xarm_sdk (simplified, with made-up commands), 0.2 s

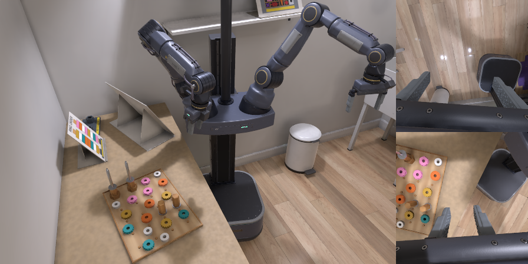R 391 -196 1092, -18 -17 -97, -70 71 0, 40. L 388 498 1119, 0 0 -100, 0 -100 0, 110. Base. Camera 1331 -228 1730, -82 4 -57, 8 100 -5
right.set_servo_cartesian([391.1, -195.8, 1092.4, 179.8, -14.3, -135.1])
right.set_gripper_position(306)
left.set_servo_cartesian([387.9, 498.5, 1119.2, 179.9, 0.1, 0.0])
left.set_gripper_position(850)
base.move(0.0, 0.0, 0.0)

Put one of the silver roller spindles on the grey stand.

right.set_servo_cartesian([395.0, -242.2, 1080.8, 180.0, -17.3, -125.7])
left.set_servo_cartesian([387.9, 498.6, 1119.4, 179.9, 0.1, 0.0])
